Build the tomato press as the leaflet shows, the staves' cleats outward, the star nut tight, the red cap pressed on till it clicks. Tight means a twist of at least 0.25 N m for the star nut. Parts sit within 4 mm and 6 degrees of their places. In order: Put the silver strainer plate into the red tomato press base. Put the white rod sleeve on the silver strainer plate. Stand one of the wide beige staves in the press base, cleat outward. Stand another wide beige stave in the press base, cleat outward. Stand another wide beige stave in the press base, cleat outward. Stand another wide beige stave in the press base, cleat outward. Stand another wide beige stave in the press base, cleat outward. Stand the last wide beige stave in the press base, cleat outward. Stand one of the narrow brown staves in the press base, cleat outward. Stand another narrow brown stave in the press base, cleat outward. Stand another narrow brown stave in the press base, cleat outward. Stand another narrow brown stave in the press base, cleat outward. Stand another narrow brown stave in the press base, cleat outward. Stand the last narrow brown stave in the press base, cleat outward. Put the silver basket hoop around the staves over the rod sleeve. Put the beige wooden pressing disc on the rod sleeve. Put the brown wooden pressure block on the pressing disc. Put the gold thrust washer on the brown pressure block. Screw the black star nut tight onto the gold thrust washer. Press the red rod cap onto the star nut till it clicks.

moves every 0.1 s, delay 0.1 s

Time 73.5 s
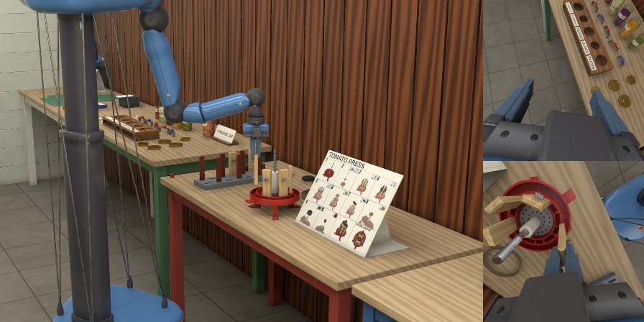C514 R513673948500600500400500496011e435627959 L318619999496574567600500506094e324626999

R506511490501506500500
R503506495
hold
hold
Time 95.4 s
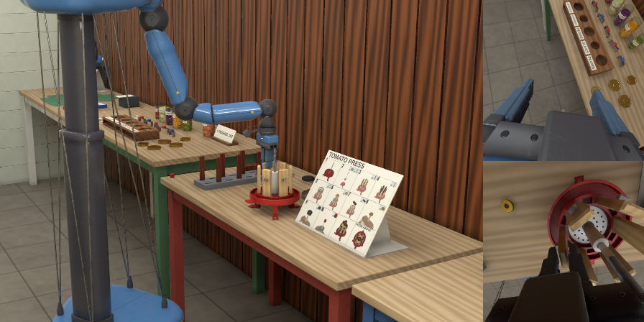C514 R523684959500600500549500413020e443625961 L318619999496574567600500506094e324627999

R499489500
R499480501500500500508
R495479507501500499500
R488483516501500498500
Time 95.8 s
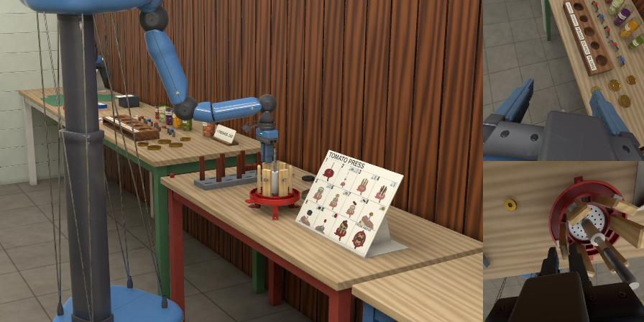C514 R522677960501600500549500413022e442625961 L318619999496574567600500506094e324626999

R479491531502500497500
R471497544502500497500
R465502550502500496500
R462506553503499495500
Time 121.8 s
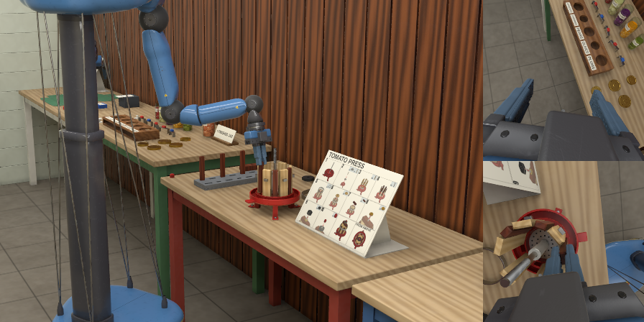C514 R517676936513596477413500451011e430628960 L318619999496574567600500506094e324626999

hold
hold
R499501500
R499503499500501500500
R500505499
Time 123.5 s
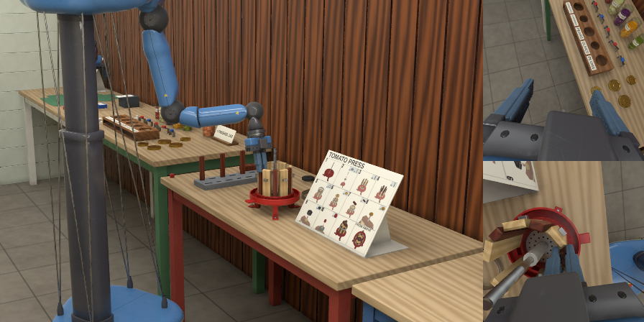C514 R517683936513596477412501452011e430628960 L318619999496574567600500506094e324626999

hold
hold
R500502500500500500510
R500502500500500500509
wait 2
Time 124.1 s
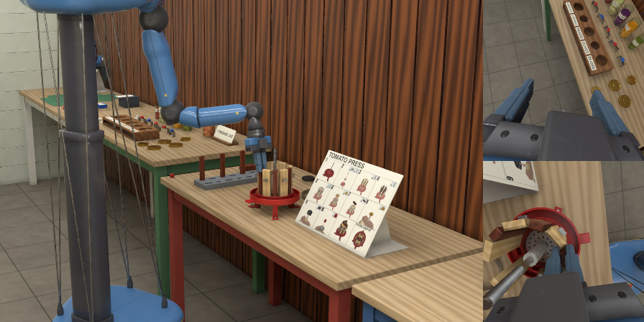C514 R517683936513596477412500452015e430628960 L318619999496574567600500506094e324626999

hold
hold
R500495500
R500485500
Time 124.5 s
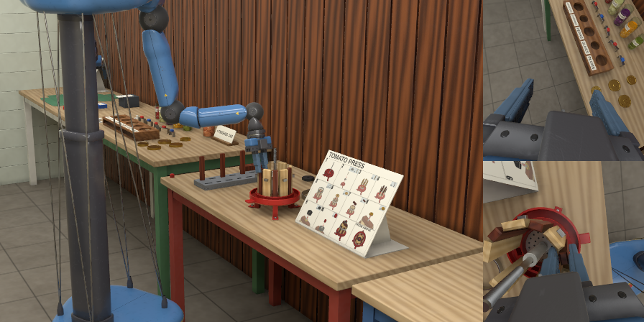C514 R517682936513596477412500452020e430628960 L318619999496574567600500506094e324626999

R499479503500498500508
R496480508501496501500
R491485520501492501500
R486491535502487501500
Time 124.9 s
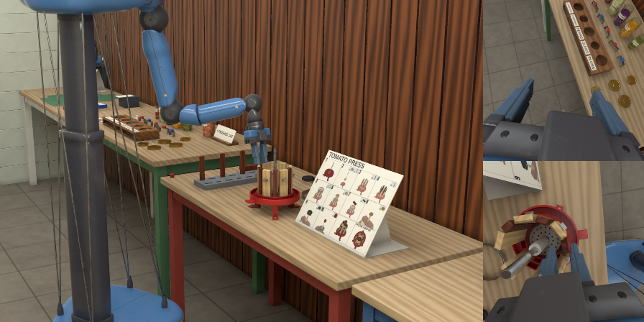C514 R515674941514597479416500446028e428628960 L318619999496574567600500506094e324626999

R481497547502482502500
R478501555503478503500
R477504559503476503500
R478506560503476503500
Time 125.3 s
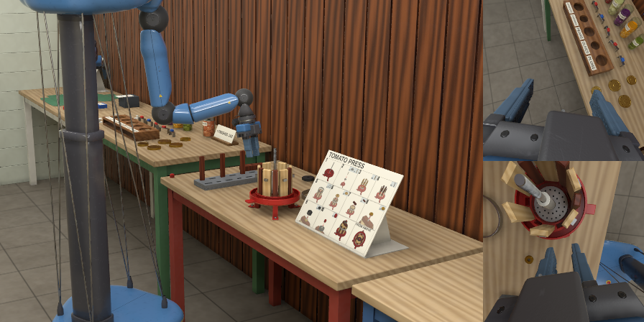C514 R506673964516598487437500422028e419629962 L318619999496574567600500506094e324626999

R479507560503476504500
R479508560502476504500
R479509560502476504500
R479509560502476505500
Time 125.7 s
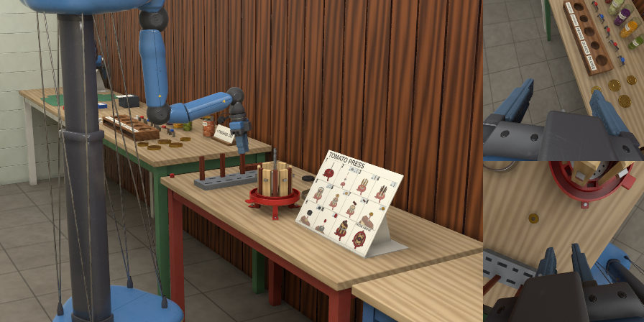C514 R497676991514599495469499405028e416629963 L318619999496574567600500506094e324626999

R478508560502476505500
R478508560501476504500
R478509560501476504500
R478509559501477505500
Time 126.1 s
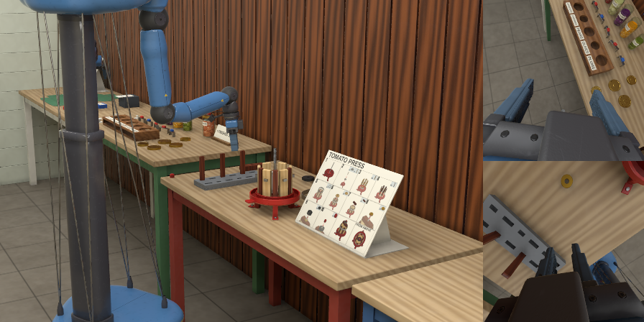C514 R488679999509600500505499400028e421629967 L318619999496574567600500506094e324626999

R479507558500477504500
R480506556500477504500
R482506550500480504500
R485506541499483503500
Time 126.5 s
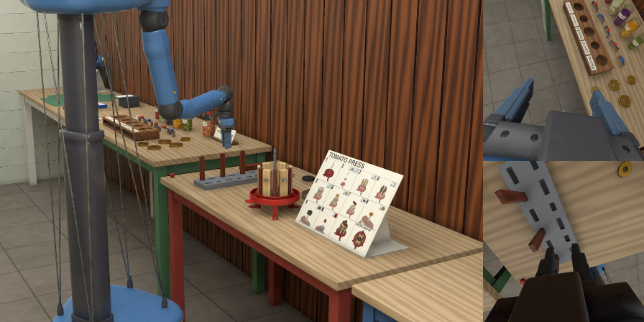C514 R479682999502600501537500407028e427627978 L318619999496574567600500506094e324626999

R489507530499487502500
R493508520500492501500
R496507511501496501500
hold
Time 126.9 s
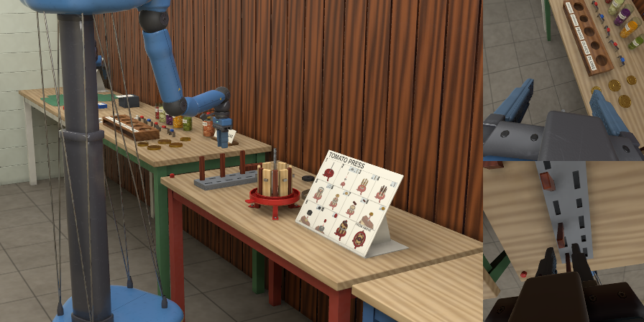C514 R476685999500600500550500413028e430625985 L318619999496574567600500506094e324626999

hold
R500501500500500500500
hold
hold
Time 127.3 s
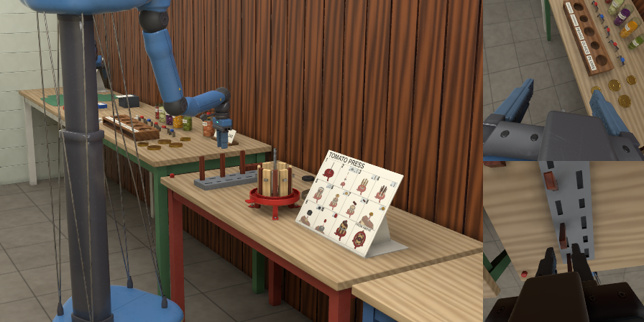C514 R476685999500600500550500414028e430625985 L318619999496574567600500506094e324626999

hold
hold
R500507500
R499514500
R499519500
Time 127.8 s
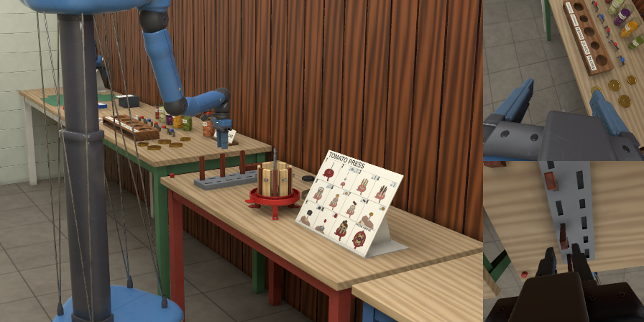C514 R476687999500600500550500414028e430625985 L318619999496574567600500506094e324626999

R500521500
R500516500
R500510500500500500472
R500505500
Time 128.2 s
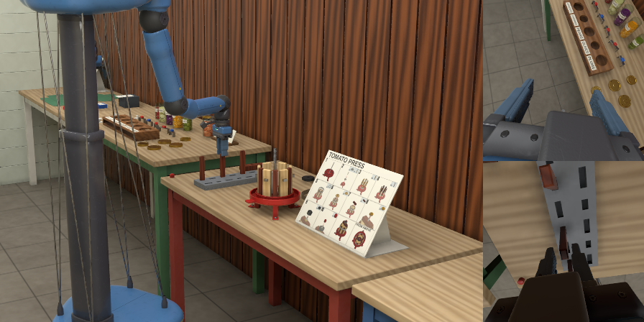C514 R475695999500600500550500414028e431624986 L318619999496574567600500506094e324626999

hold
hold
hold
hold
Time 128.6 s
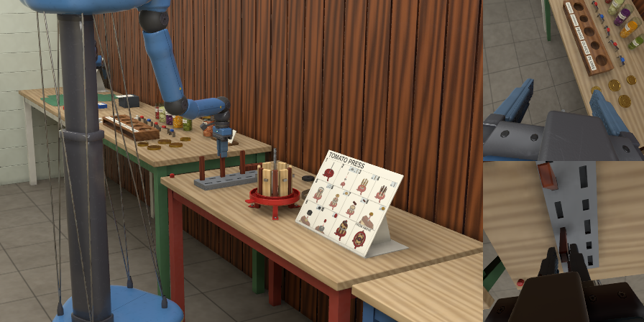C514 R475696999500600500550500414012e431624986 L318619999496574567600500506094e324626999

hold
hold
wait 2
R500490500
R501480500
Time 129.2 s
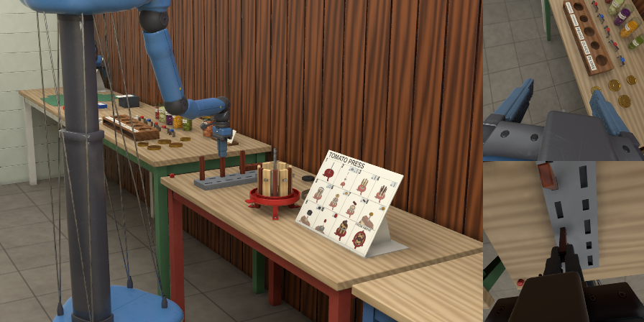C514 R476694999500600500550500414011e431624986 L318619999496574567600500506094e324626999

R503477497500501500500
R507478492500504500500
R517483481500510500500
R528488470500515500500
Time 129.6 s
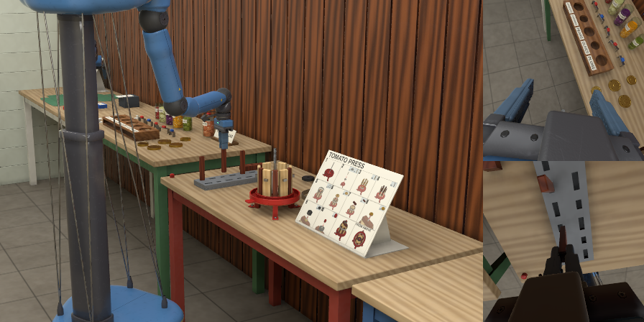C514 R479684999500600500544500410011e431625983 L318619999496574567600500506094e324626999

R536490461500520500500
R541491456500523500500
R543493454499524500500
R542493453499523500500
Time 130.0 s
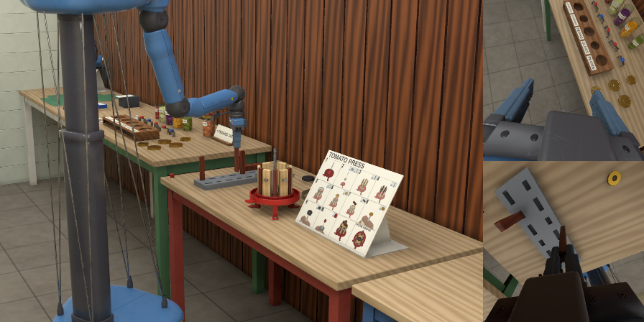C514 R496680999499600500512500401011e434625978 L318619999496574567600500506094e324626999

R542492454499523500500
R543492454500524499500
R544492454500524499500
R543493454499523500500
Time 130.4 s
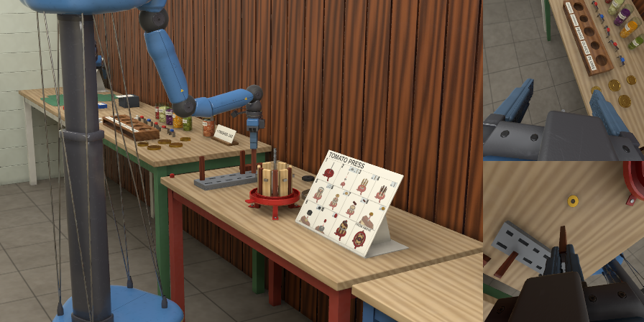C514 R515676999500600501476501403011e442624974 L318619999496574567600500506094e324626999

R543492454499523500500
R543492454499524499500
R543493454499524499500
R541494454500523499500
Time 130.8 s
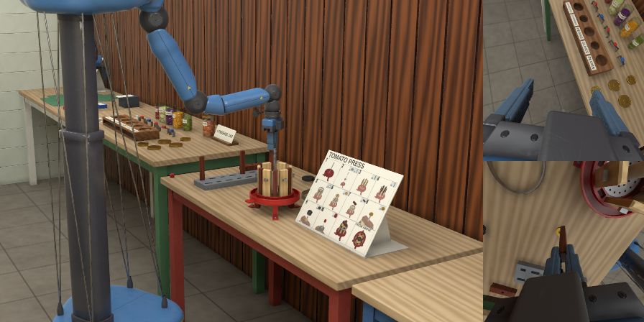C514 R534673987500600500443500418011e456619970 L318619999496574567600500506094e324626999

R539495452500523499500
R536498452500522500500
R527502455500520500500
R518504461499517500500
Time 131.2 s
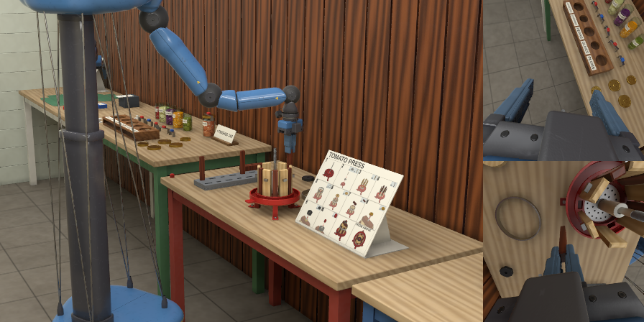C514 R549672966500600501419500441011e469611963 L318619999496574567600500506094e324626999

R505506470499511499500
R495506478500506499500
R488506486500503500500
R487504491
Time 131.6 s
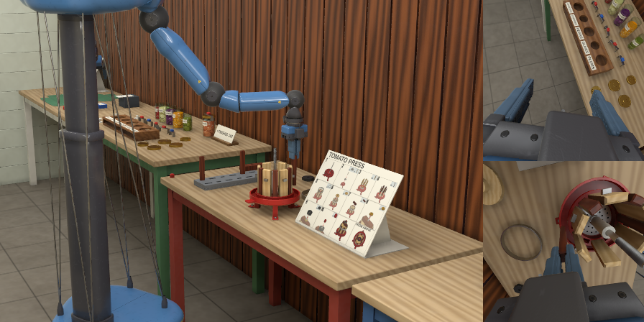C514 R548674955500600500412500452011e468611959 L318619999496574567600500506094e324626999

R487504493
R490503494
R494502497
R498501499
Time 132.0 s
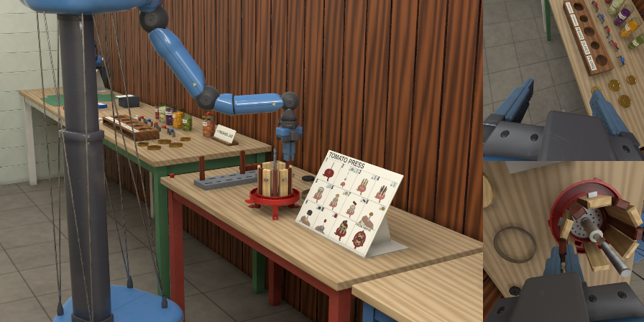C514 R543676953500600500413500452011e464614958 L318619999496574567600500506094e324626999

hold
hold
R500502500
R500504500
R500506500
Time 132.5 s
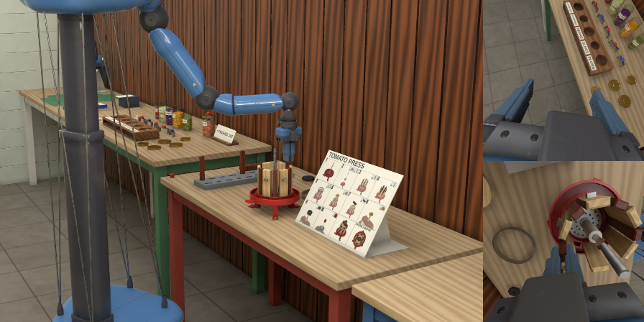C514 R543676953500600500413500451011e464614958 L318619999496574567600500506094e324626999

R500506500
R500506500
R500506500
R500506500
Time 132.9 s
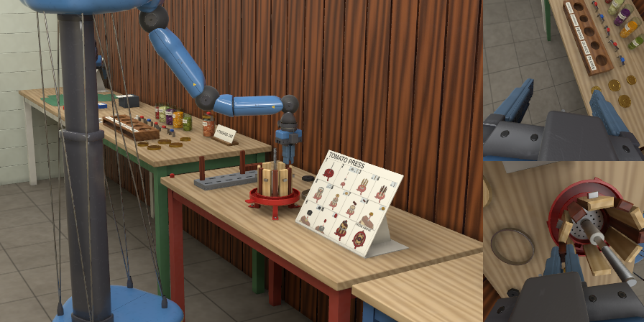C514 R543679953500600500413500451011e464614958 L318619999496574567600500506094e324626999

R500506500
R500506500
R500505500
R500505500
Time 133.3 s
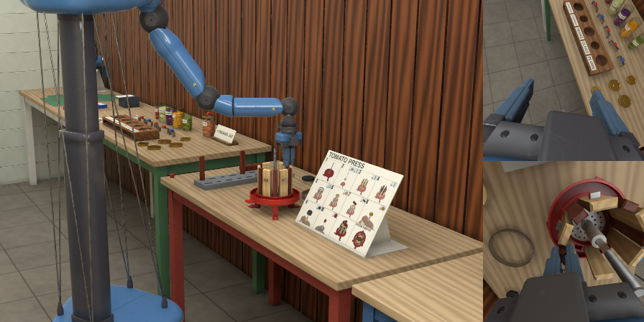C514 R543681953500600500413500451011e464614958 L318619999496574567600500506094e324626999

R500506500
R500505500
hold
hold
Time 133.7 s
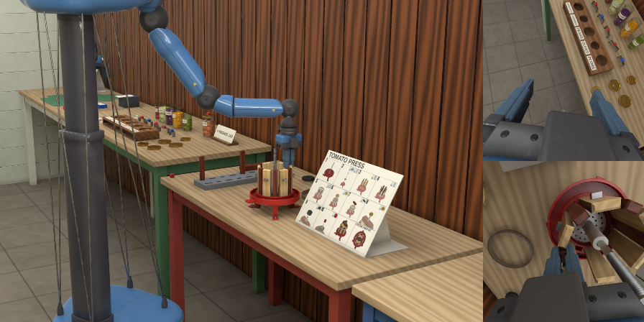C514 R543683953500600500413500451011e465614958 L318619999496574567600500506094e324626999

hold
R500503500500500500510
R500503500500500500509
hold
hold
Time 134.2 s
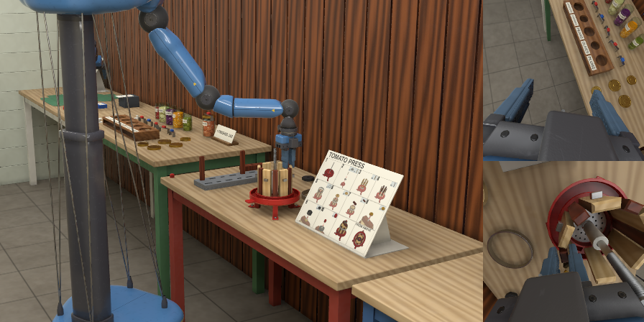C514 R544683953500600500413500451020e465614958 L318619999496574567600500506094e324627999

R500498500
R499489500
R498481501500499500508
R494480507499496499500
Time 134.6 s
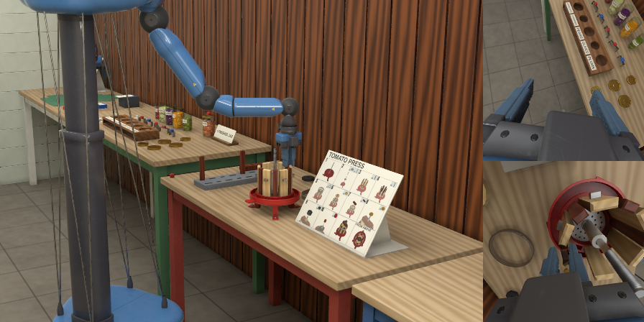C514 R543679953500600500413500451020e464614958 L318619999496574567600500506094e324626999

R487483515499493499500
R476489527498487499500
R467494536498482499500
R460499541497479498500
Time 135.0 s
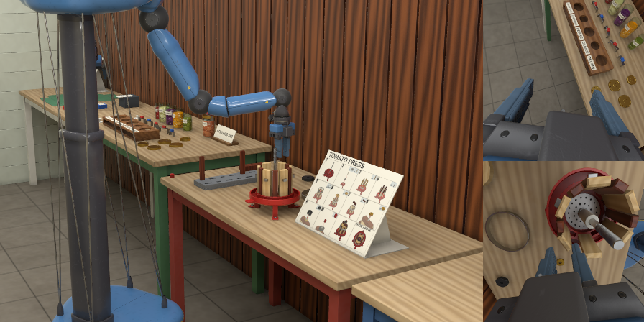C514 R534673964502600498424500436028e453621963 L318619999496574567600500506094e324626999

R457503542497478498500
R454506542498478498500
R454507541498477497500
R454508541499476497500
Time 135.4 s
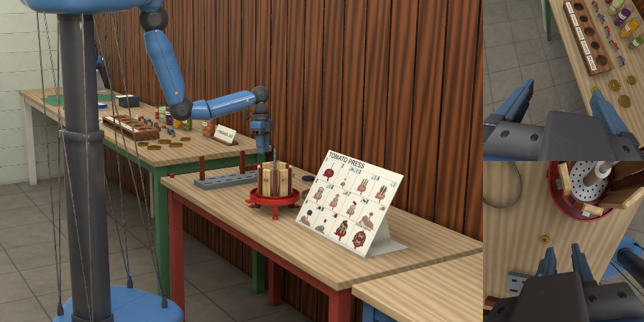C514 R514674983508600495450500414028e433627966 L318619999496574567600500506094e324626999

R453509541499477497500
R453510541499477497500
R453510541500477497500
R453509542500477497500
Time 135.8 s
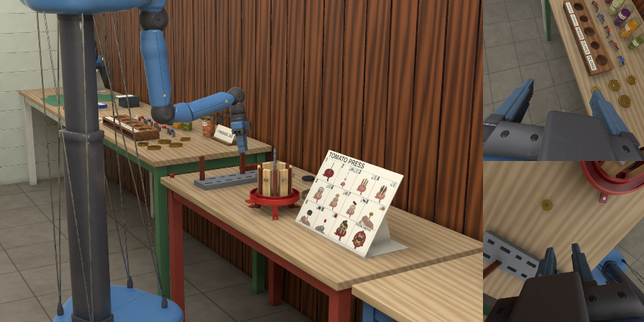C514 R494678999515599497483500401028e417629963 L318619999496574567600500506094e324626999

R454509543500476496500
R454509543501476496500
R454509543501477497500
R455507542502478498500
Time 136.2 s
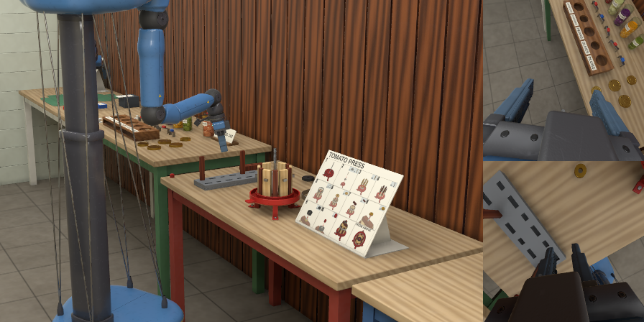C514 R474681999521598503519499402028e410629957 L318619999496574567600500506094e324626999

R457507539502479498500
R464507534502481498500
R471507528502485498500
R479508520501490499500
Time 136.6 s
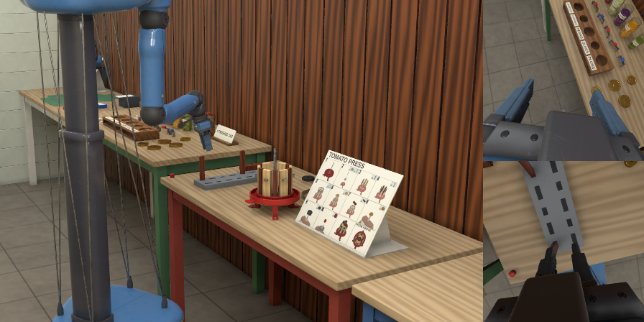C514 R458684999523597511545499411028e411629956 L318619999496574567600500506094e324626999

R487509513501494500500
R495506506501497500500
R499502502
R500501500
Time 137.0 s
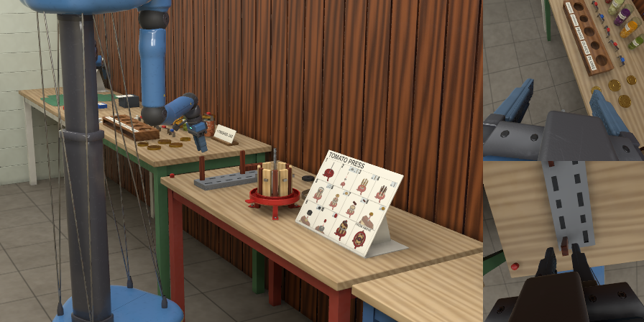C514 R454686999523596513550500414028e412629956 L318619999496574567600500506094e324626999

hold
R500502500
R500507500
R500513500
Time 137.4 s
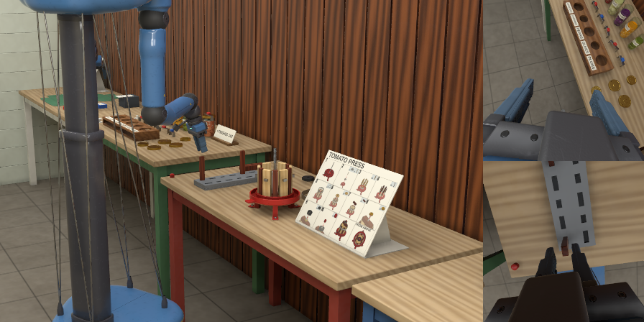C514 R454687999523596513550500414028e412629956 L318619999496574567600500506094e324626999

R500518500
R500520500
R500516500
R500510499500499500472
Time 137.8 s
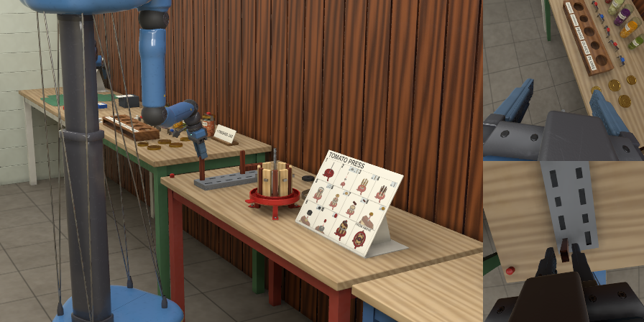C514 R454695999523597513550500413028e412629957 L318619999496574567600500506094e324626999

R500505499
hold
hold
hold
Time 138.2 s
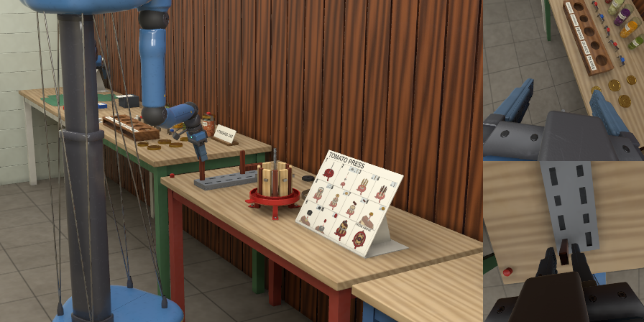C514 R454696999523597513551500414012e412629957 L318619999496574567600500506094e324626999

hold
hold
hold
R500490500
R500480500
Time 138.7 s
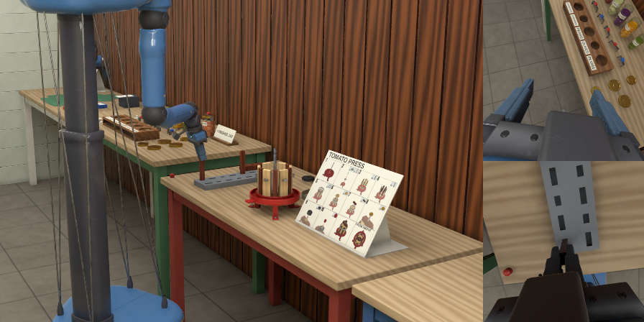C514 R454694999523596513551500414011e412629957 L318619999496574567600500506094e324626999

R502476497
R507477491500499501500
R517482478499496502500
R527487465498493502500
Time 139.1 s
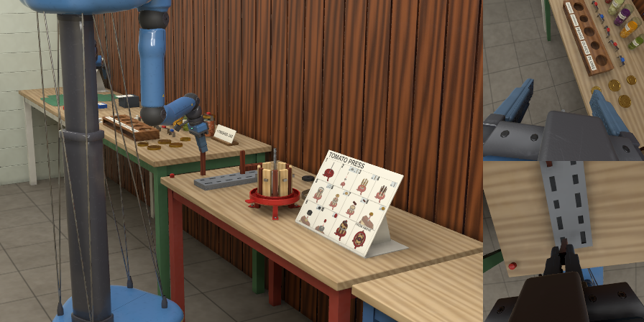C514 R458684999521597514553500415011e410629954 L318619999496574567600500506094e324626999

R534490456498491502500
R537491451498490502500
R538492449498490501500
R538492449498491501500
